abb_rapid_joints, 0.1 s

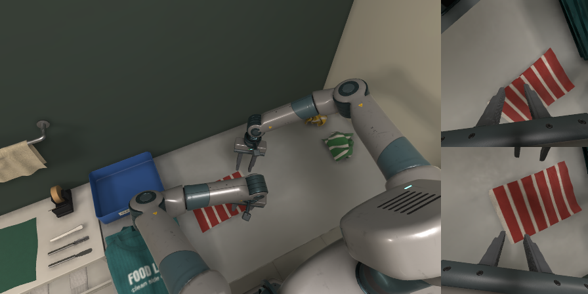R joints 89 22 -121 84 -79 50 -94, 640 -89 103, -3 19 -98, 49 86 15, 44. L joints 69 16 -100 116 -126 92 73, 472 15 103, 21 8 -98, 48 86 17, 46. Torso joints 861. Base. Camera 73 249 1119, 56 -23 -79, -42 -91 -4
T_ROB_R: MoveAbsJ [89.1,22.4,-120.8,84.5,-79.3,50.1,-94.0], vmax, fine, tool0;
T_ROB_R: g_MoveTo 44.5;
T_ROB_L: MoveAbsJ [68.8,16.2,-100.1,116.3,-126.2,92.4,73.4], vmax, fine, tool0;
T_ROB_L: g_MoveTo 45.9;
Set_torso [860.7];
Set_base [0.0,0.0,0.0];

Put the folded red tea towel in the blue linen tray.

T_ROB_R: MoveAbsJ [87.0,19.8,-118.6,76.9,-75.6,55.6,-109.3], vmax, fine, tool0;
T_ROB_L: MoveAbsJ [66.7,12.2,-97.2,110.1,-125.9,93.4,80.4], vmax, fine, tool0;
